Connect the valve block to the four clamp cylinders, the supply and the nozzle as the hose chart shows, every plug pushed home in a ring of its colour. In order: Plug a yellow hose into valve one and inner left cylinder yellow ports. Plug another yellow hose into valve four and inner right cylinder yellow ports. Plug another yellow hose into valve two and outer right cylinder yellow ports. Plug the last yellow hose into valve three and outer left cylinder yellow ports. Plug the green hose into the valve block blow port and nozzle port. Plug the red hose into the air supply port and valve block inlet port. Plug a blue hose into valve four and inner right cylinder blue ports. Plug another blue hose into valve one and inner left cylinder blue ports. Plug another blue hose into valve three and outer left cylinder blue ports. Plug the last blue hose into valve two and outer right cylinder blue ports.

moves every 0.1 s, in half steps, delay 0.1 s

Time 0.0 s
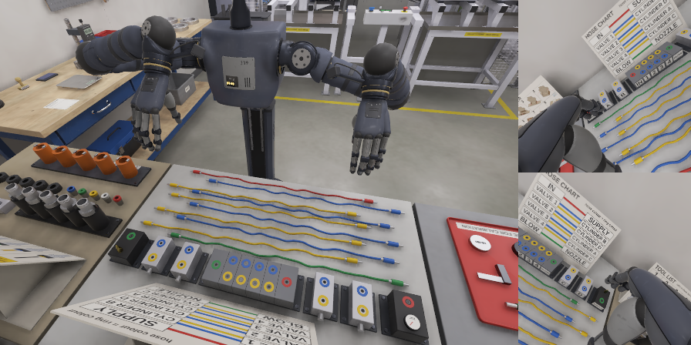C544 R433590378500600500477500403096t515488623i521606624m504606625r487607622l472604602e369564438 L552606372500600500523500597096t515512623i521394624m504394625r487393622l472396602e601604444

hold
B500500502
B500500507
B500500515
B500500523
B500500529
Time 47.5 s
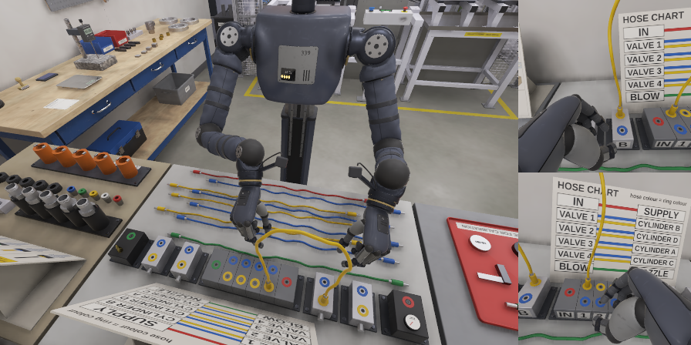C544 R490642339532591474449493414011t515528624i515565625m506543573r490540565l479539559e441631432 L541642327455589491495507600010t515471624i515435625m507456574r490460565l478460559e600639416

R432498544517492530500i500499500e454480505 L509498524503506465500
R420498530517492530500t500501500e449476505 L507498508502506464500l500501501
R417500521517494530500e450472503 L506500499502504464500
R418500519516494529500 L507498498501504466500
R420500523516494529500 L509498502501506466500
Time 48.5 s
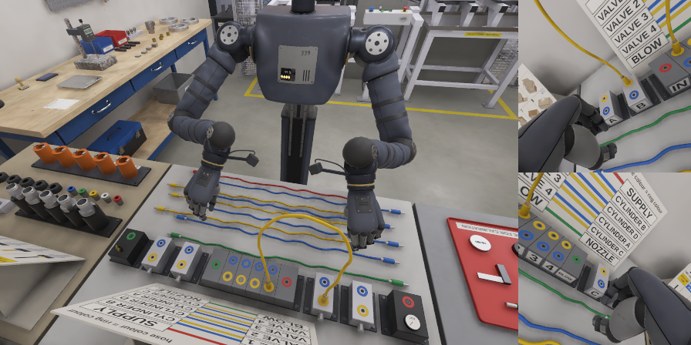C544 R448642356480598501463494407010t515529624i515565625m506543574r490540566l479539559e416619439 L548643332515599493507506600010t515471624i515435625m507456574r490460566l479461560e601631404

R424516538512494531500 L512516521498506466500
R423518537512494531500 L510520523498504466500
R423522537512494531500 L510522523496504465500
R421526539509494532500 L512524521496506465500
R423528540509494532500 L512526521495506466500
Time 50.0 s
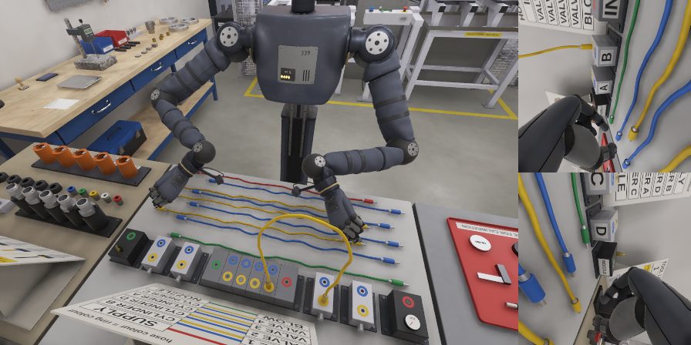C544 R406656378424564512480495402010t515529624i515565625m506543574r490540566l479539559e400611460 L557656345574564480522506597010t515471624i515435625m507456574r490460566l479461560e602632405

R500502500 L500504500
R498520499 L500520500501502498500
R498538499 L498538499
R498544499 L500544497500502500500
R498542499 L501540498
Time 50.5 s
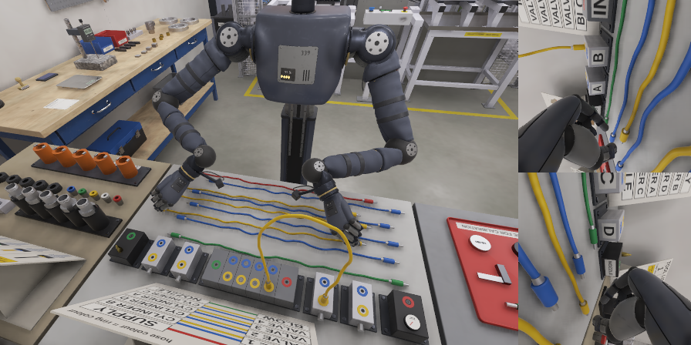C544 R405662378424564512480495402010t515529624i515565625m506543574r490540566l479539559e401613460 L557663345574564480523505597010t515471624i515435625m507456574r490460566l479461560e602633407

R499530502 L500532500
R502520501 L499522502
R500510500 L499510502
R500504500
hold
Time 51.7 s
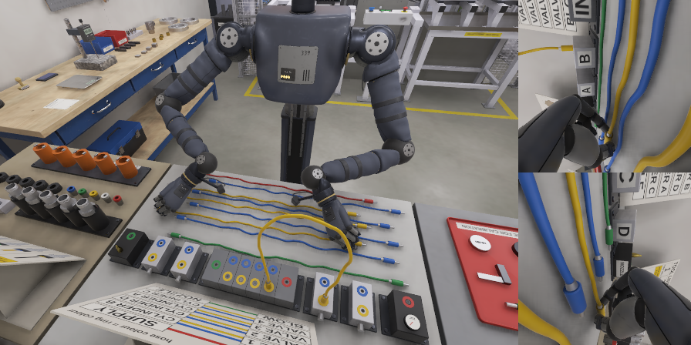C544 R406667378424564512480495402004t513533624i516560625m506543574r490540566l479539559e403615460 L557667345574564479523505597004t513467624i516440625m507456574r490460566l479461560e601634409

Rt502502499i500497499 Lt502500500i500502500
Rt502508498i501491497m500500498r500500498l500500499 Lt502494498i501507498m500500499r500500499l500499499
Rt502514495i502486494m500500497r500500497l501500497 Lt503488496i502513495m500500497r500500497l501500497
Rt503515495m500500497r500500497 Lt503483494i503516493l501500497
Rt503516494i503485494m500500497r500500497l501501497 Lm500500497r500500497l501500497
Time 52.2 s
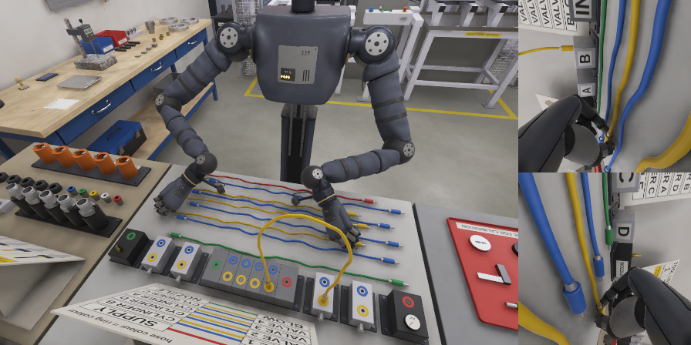C544 R405667378424564512480495402001t514535624i516558625m506544572r490540564l479539557e403615460 L557667345574564479523505597001t514465624i516442625m507456572r490460564l479461558e602634409

Rt503510497i502490497m500500497r500500497 Lt503483494i503515494m500500497r500500497l501500497
Rt503511496i502488496m500500497r500500497l500500498 Lt503484495m500500497r500500497
Rt502513496i502487495m500500497r500500497l500500498 Li502516494m500500497r500500497l500500498
Rt502515495i502485494m500500497l500500498
Rt503516495i503484494m500500497r500501497l500501498 L500502500t503481493i503519492m500500497r500499497l500499498
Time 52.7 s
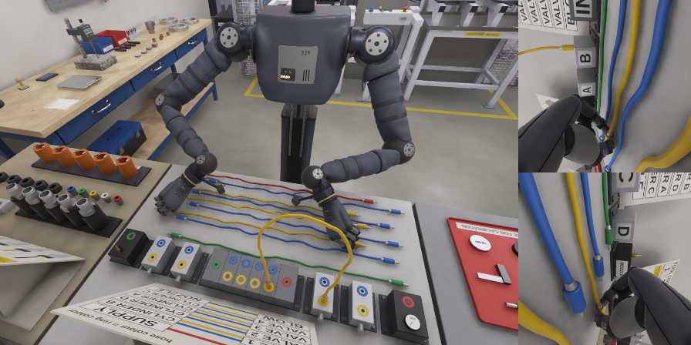C544 R405667378424564512480494402001t514535624i516558625m506544568r490540559l479540554e403615460 L557667345574564479523505597001t514465624i516442625m507456568r490460560l479461554e602634409

R504496498t504522491i504479490m500500497 L497496500t504477491i504523490m500500497
R510488497t504521492i504480491m500500497l500501499 L492488501m500500497
R510476497500498497500t503518493i503482492m500501498r500501499l500501499 L489476502500502503500t503483494i502517493m500500497r499499498l500499499
R507466498499498492500t502511497i500489496m500501498l500501499 L490466500502502507500t503490497i499510497m500499498
R503456500496500482500t504509498i497491497r499501499 L495456496504500518500r500499499l500499499e511488488
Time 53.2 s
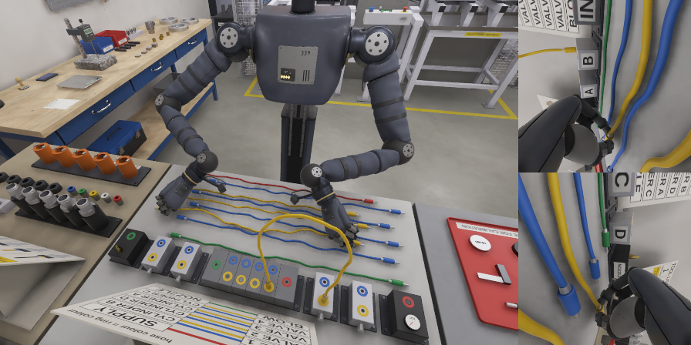C544 R407663377426566511481495402000t512536623i519557625m507545563r490541557l478542551e401614460 L555663345572566479524505597001t513465624i516442625m507455563r490459556l479459552e601634408

R503448500494500471500r499501499 L496448492506500529500r500498499l500499499
R500452500493498465500t505510497i500491497r500502499e468454523 L497452488509502534500i502511496
R498460499493498465500e471456526 L496460485509500534500
R497468498495502464500 L493468482509498534500
R498472493497502463500 L493472480512498534500
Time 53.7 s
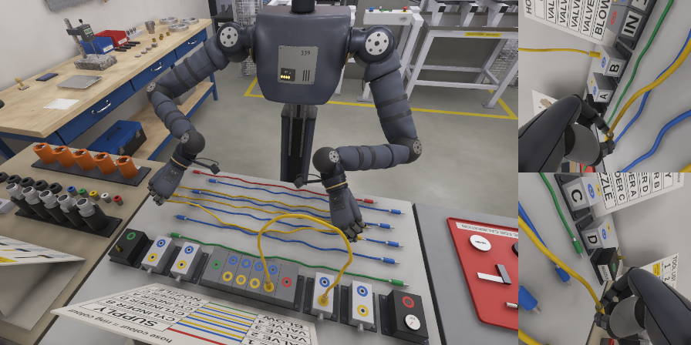C544 R408653377446584507480495402002t515534624i516558625m507545562r490543556l478542551e395604466 L553653342552584484522505597001t514465624i516442625m507455563r490457556l478458551e605631406

R496476489499504464500 L492476477513498532500
R496480485501504466500 L491478476513498532500
R497482480502506464500t500510497 L488482476516496532500
R494484478502508464500 L486486475517494530500
R494488475503508465500 L485490474517492530500
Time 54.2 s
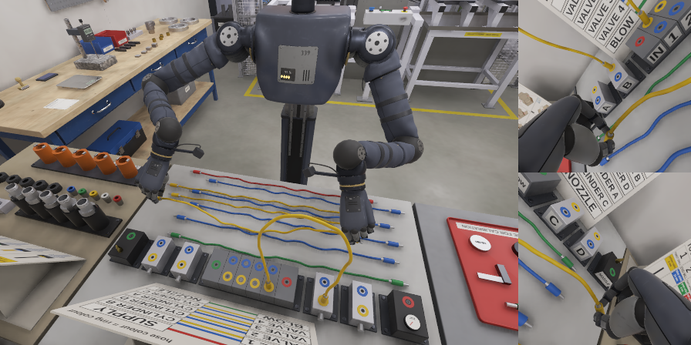C544 R408647373478597508475503403002t515535624i516558625m507545562r490543556l478542551e393600467 L549648336524597498519497598001t514465624i516442625m507455563r490457556l478458551e603630404

R495490474503508465500 L485490474517492530500
R496492472501510466500 L484492475516492532500
R496494472501512466500 L485494476515490531500
R496496472499512467500 L484496478515488531500
R496498472497512468500 L482498477512488531500
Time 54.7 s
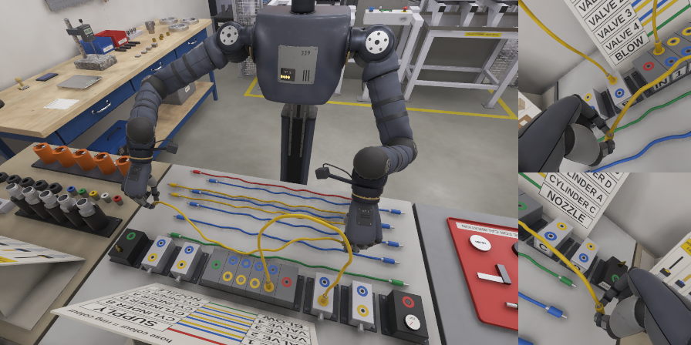C544 R408645366511599511469514406002t514535624i516558625m507545562r490543556l478542551e394601462 L544646330495599514513486598001t514465624i516442625m507455563r490457556l478458551e597630401

R496498472495514466500 L478498479509488532500
R498498473492514467500 L479498482507486530500
R501500476490514470500 L478500483505486531500
R501500476487514470500 L478502486503486532500
R504502478487516470500 L474502488501486533500
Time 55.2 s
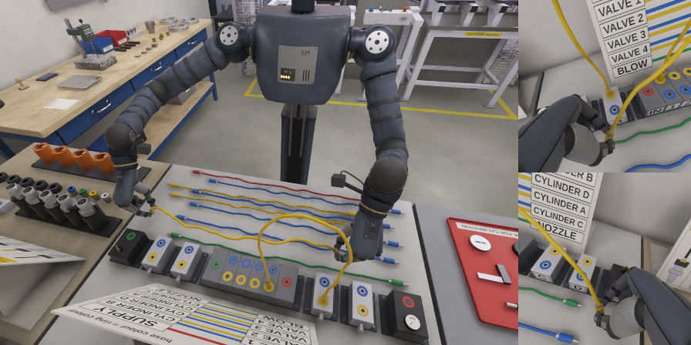C544 R409645358541591501462518409002t514535624i516558625m507545562r490543556l478542551e396604460 L537645325464591520506481598001t514465624i516442625m507455563r490457556l478458551e592632403

R506504479487516470500e504512505 L469502492501486533500
R514502478486516472500 L457502498499486532500
R522502477485516476500 L443504500497486528500
R536502472488512486500 L422502501497488518500e470508507
R545500466494510495500 L403500503497490508500e484490485
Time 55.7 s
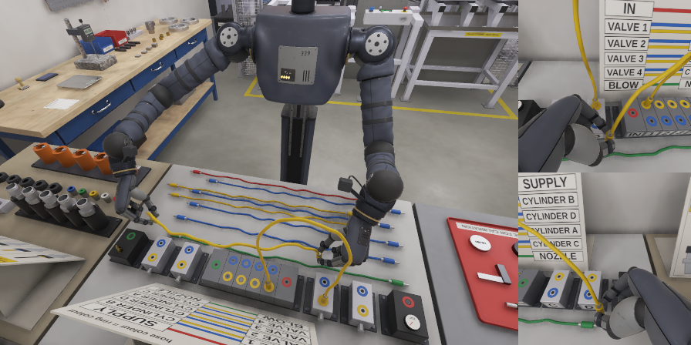C544 R415645350561577482453517413002t514535624i516558625m507545562r490543556l478542551e398609460 L521645324438577512498482598001t514465624i516442625m507455563r490457556l478458551e584637407

R550500460496508502500 L397498498494492501500e488478469
R551500458496506502500 L396500495494494501500t501487496i502513495e483472460
R548500456496504502500 L398500494494496501500t501484495i502516494e476466455
R546498455495504504500 L396500492496496499500t502482493i503518492e467458453
R545500453495504504500 L397500488494496498500t503479492i504520491e448460459
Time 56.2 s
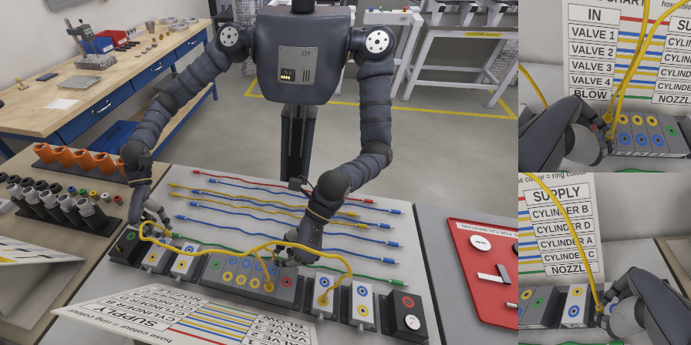C544 R427645339559577476449513415002t514535624i516558625m507545562r490543556l478542551e404613451 L495645322437577506493486599001t514465624i516442625m507455563r490457556l478458551e578629397

R541500451495504504500t500510497 L402500484493498500500t503477491i504522490e430468473
R534498451495504504500 L414500481493498500500t503476490i503523489
R526500455495502504500 L430500477493498500500t505477490
R513508462495502504500 L455508477494498501500t506477490i502524489
R503516472496502502500 L480514477496498499500
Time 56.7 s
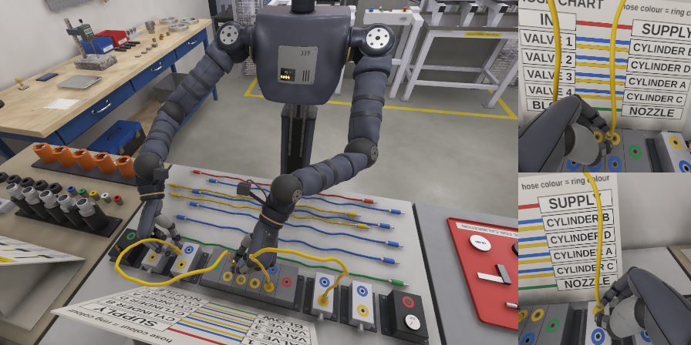C544 R436646325556578471446508416002t514535624i516558625m507545562r490543556l478542551e412615440 L471646316437578500491492599000t511464623i516443625m507455563r490457556l478458551e561622392

R501512486496500502500 L495512486
R501504496 L498504496497500500500t506483494i503517493
Lt505490497i501511496
hold
hold
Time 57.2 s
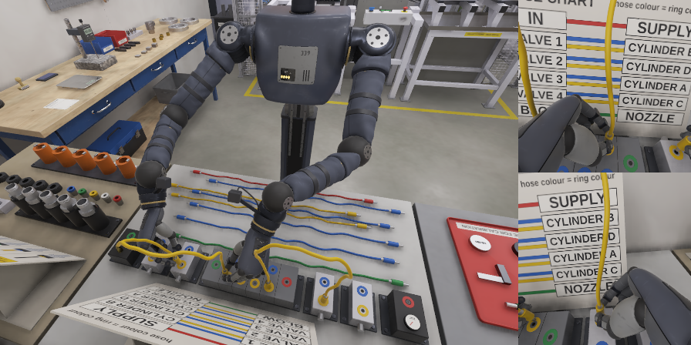C544 R436648323555578470446506416002t513535624i516558625m507545562r490543556l478542551e414616439 L470648314437578499491494599001t512465624i517442625m507455563r490457556l478458551e559621392

Li501511496
hold
Lt501488497
L502498501
hold
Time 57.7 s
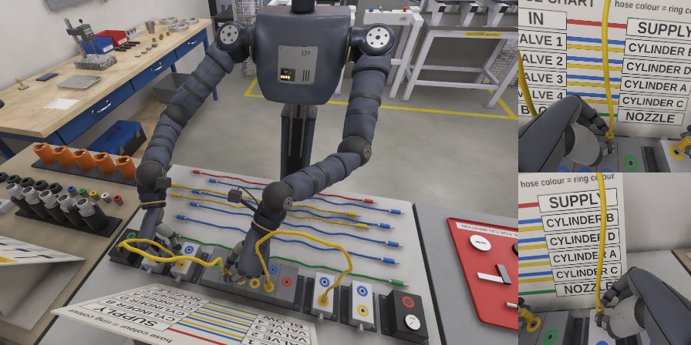C544 R436648323555578469446506416002t513535624i516558625m507545562r490543556l478542551e414616439 L470648314437578499491494599001t513465624i516442625m507455563r490457556l478458551e559621392

hold
hold
hold
Lt500488496
hold
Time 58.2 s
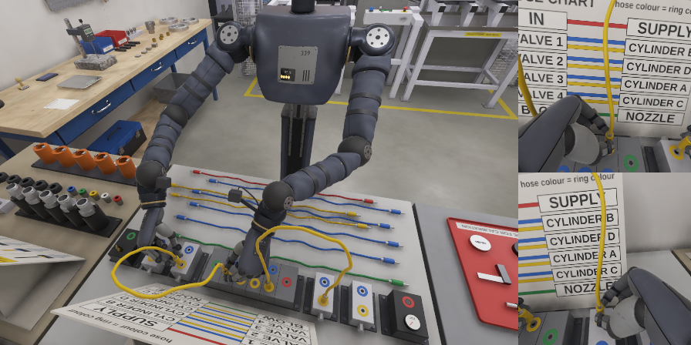C544 R436648323555578469446506416002t513535624i516558625m507545562r490543556l478542551e414616439 L470648314437578499491494599001t513465624i516442625m507455563r490457556l478458551e559621392

hold
hold
hold
hold
hold
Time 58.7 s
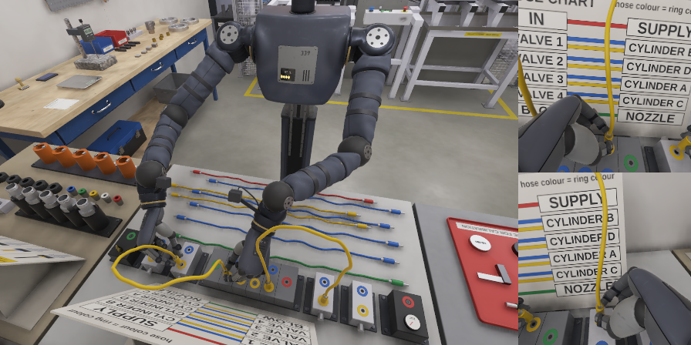C544 R436648323555578469446506416002t513535624i516558625m507545562r490543556l478542551e414616439 L470648314437578499491494599001t511465624i516442625m507455563r490457556l478458551e559621392

hold
hold
hold
hold
hold
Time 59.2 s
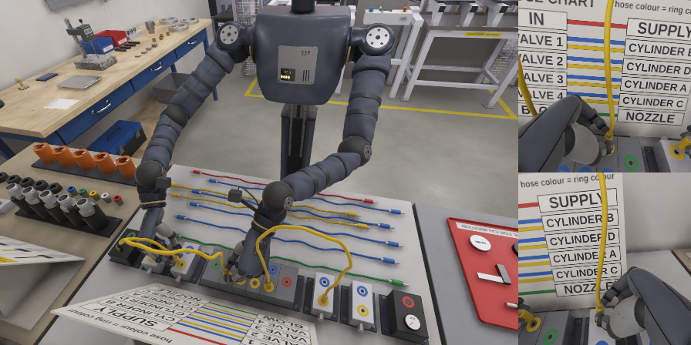C544 R436648323555578469446506416002t513535624i516558625m507545562r490543556l478542551e414616439 L470648314437578499491494599001t511465624i516442625m507455563r490457556l478458551e559621392

hold
hold
hold
hold
hold
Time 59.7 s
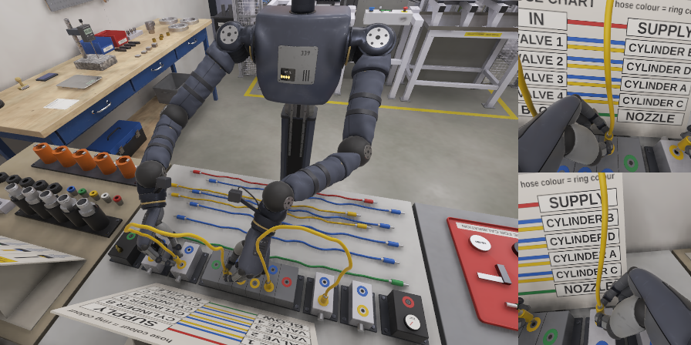C544 R436648323555578469446506416002t513535624i516558625m507545562r490543556l478542551e414616439 L470648314437578499491494599001t511465624i516442625m507455563r490457556l478458551e559621392

hold
hold
hold
hold
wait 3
R500500503 L501498506
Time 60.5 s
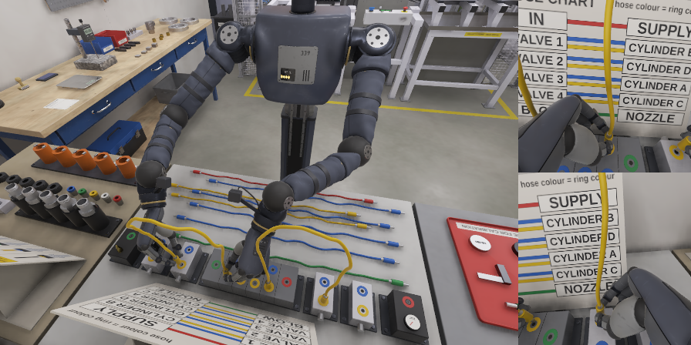C544 R436648323555578469446506416002t513535624i516558625m507545562r490543556l478542551e414616439 L470648314437578499491494599001t511465624i516442625m507455563r490457556l478458551e559621392

L500496510
R500502503
R500504503 L498500503t501489496
R499506502 L499506502
R500508500 L500508500
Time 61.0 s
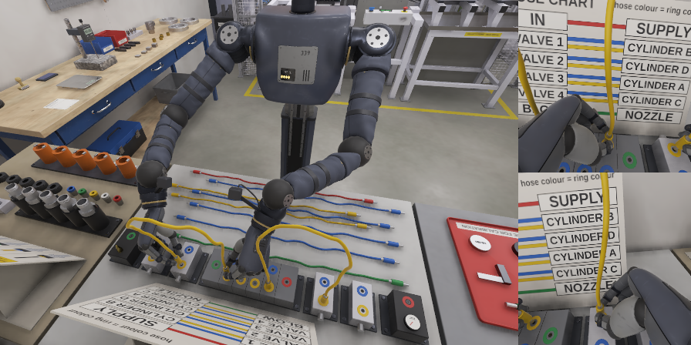C544 R435648324555578469446506416002t513535624i516558625m507545562r490543556l478542551e413616439 L470648316437578499491494599001t510464624i516442625m507455563r490457556l478458551e560622393

R502510501 L502510501
R502508501 L502508501
L502506501t502488496i502512496
L500506500t503485495i503515495
Rt502512496i502488495 Lt503483494i503517493
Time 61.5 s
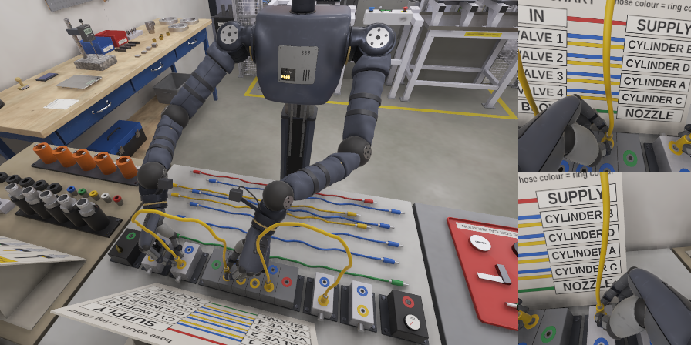C544 R436650324555577469446505416001t513535624i516558625m507545562r490543556l478542551e414617440 L470649316437578499491494599001t510464623i516443625m507455563r490457556l478458551e560622393

R500504500t503515495i503485494 Lt503480493i503519492
Rt503517493i503483493 Lt504478492i503521491
Rt502520492i503481492 Lt505475490i504523489
Rt503522491i504479490
Rt503523491i504478490 Li503522490
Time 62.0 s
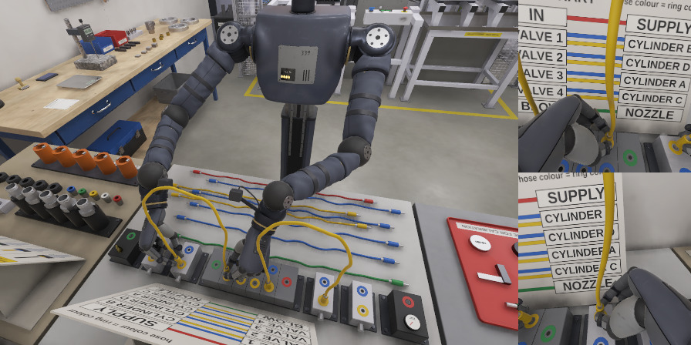C544 R436650324555577469446505416001t513536623i516557625m507545562r490543556l478542551e414617440 L470649316437578499491494599000t509464623i517444625m507455563r490457556l478458551e560622393

hold
hold
hold
hold
R504502498501500506500 L498504496502500494500t508476490
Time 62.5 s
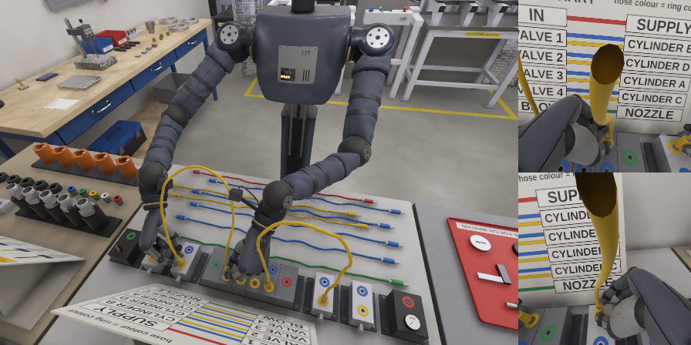C544 R436650324555578469446506416000t513536623i518557625m507545562r490543556l478542551e414617440 L470649316437578499491494599000t508464623i516444625m507455563r490457556l478458551e560622393

R507502498500500513500t505525490i502477489 L496504492504500488500t509474489i505524489
R502506497499500512500i502476488 L498508493t509473488i505524488
R500510497t506525489 L499512494498500496500i505525488
R500516497496500502500 L500518497496500499500t507473489
R500522497495500504500 L500522497494500498500
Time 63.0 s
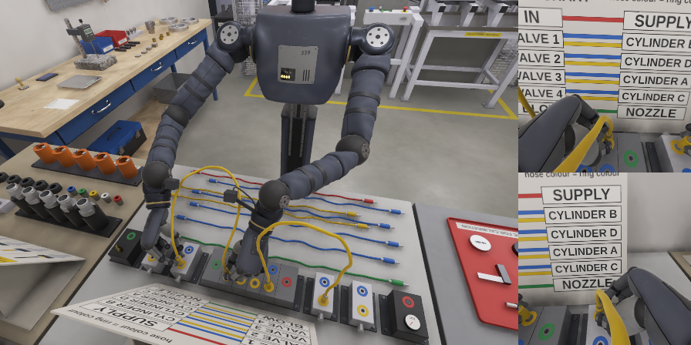C544 R436650324550581469446501416000t513536623i518557625m507545562r490543556l478542551e414617440 L470650315441581499491495599000t510464623i516443625m507455563r490457556l478458551e558621392

L500522497
hold
L501516496
hold
hold
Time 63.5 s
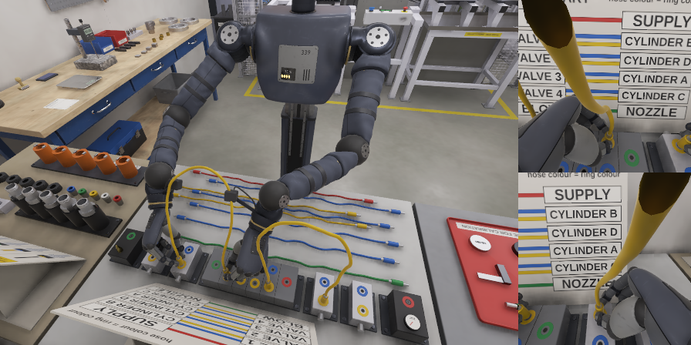C544 R436651324549581467446498416000t514536623i518557625m507545562r490543556l478542551e414618440 L470651316441581497491497600000t510464623i516443625m507455563r490457556l478458551e558621393

hold
hold
hold
Rt506525489
hold
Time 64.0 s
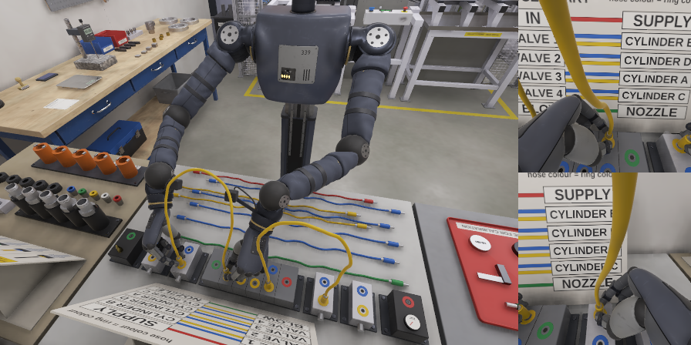C544 R436651324549581467446498416000t514536623i518557625m507545562r490543556l478542551e414618440 L470651316441581497491497600000t510464623i516443625m507455563r490457556l478458551e558621393

hold
hold
R499506494t503517494i501484493 L501508496498500499500t504482493i503517493
R499498494504500498500t501504499i500496499 L501500496496500499500t501496499i501504499
R501490496t500499500i500501500 L498490496t500501500i500499500
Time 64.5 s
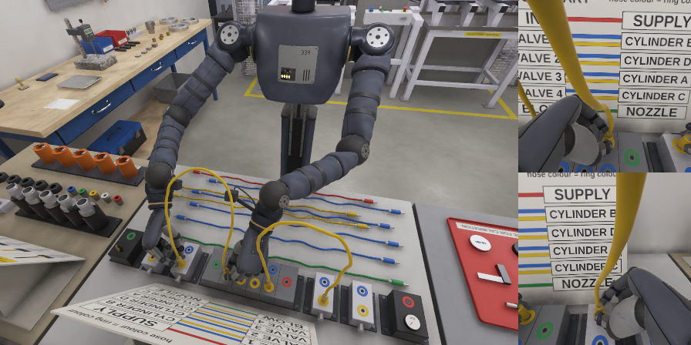C544 R436651324549581467446499416001t515536623i517558625m507545562r490543556l478542551e414618440 L470651316441581496491498600000t510464623i517443625m507455563r490457556l478458551e559622393

R502482497t500498500i501502500 L497484498498500499500t500502500i499498500
R504474498 L497476500t500503500i499497500
R503474500 L498476503
R503484500 L499486504
Rt501499500i499501500m500499504r500499502l500499501 Lt502501500m500500502r500501502l500501501
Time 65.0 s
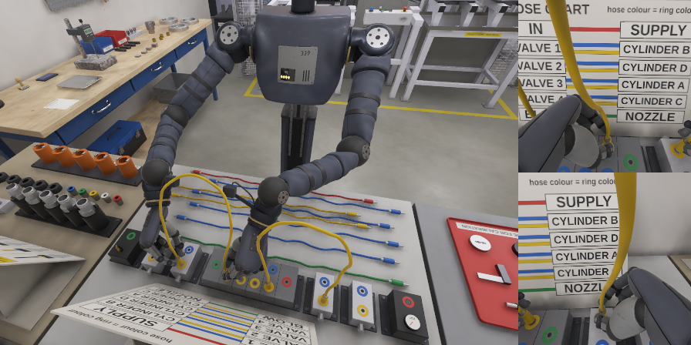C544 R437646324550581468446500416004t514533624i518560625m507545562r490543556l478542551e414616439 L470646315442581495491499600006t510468624i516439626m507455563r490457556l478458551e558621392

Ri498502500m500499506r500498506l500499503 Lt504501501i500499500m500502506r500502506l500502505
Rt501498501m500500506r500498504l500499503 Li500499500m500501504r500501505l500501504
Rm500500504r500497504l501498505 Lm499501507r500501503l500500504
Ri499501500r500498504l501499503 Lt502500500r500502504l501501504
R502500501m500500502l500500503 Lm500500505
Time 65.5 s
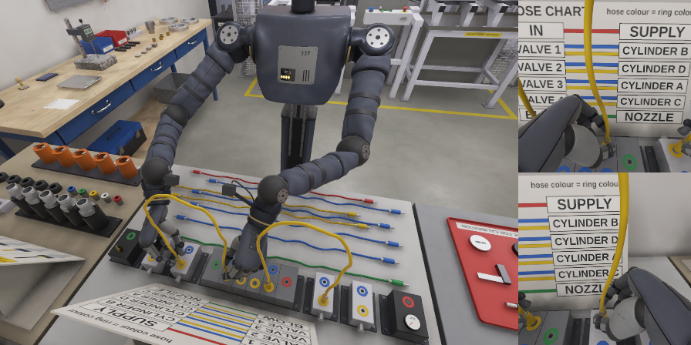C544 R437646324550581468446500416007t515531624i516562625m507544570r490539562l479539556e414616439 L469646316441581495491499600007t514469625i516438626m506457571r490460562l478460557e558621392

R502500501m500500502l500500502 Ll501501503
Rm500500502r500500502 Lm500500502r500500502
Rm500500502l500500501
Rm500500502r500501501l501500501 Lr500499501
Rr500501501
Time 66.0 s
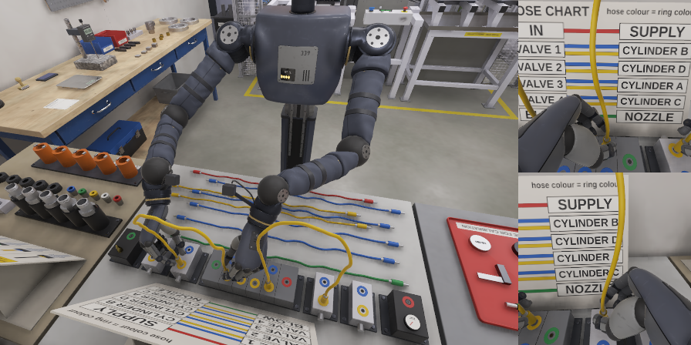C544 R437646324550581468446500416007t515531625i516563625m507544572r490539565l478539559e414616439 L469646316442581495491499600007t515469624i516438626m506457574r490461566l479461560e558621392

Rm499500502
hold
Rm500500501
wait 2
R499498502t500506500i500497501 L501500498t500495500i500506500
L502500497
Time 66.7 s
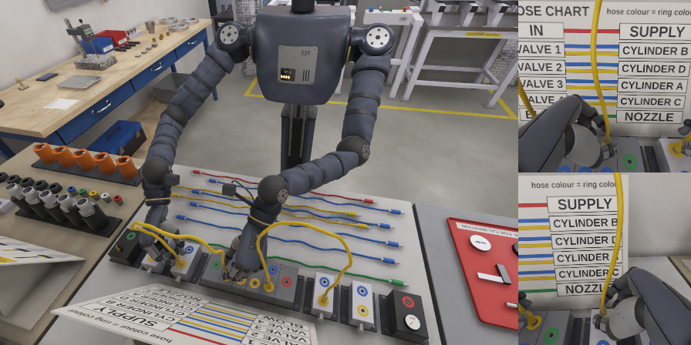C544 R437646324550581468446500416007t515531625i516563625m506544574r490540566l479539559e413616439 L469646316442581495491499600006t515469624i516438626m506457574r490460566l479461560e558621392

R499500502t500505500i500495500 Lt500495500i501506500
Rt500505500i501493500 Lt500495500i501506500
R498502499t500505500i501494500 Lt500495500i501506500
Rt500505500i501493500 L501502498t500499500i500504499
R498508499496500502500t500505498i501493498 L501510498496500499500t500491497i501511496m500500499r500500499l500500499
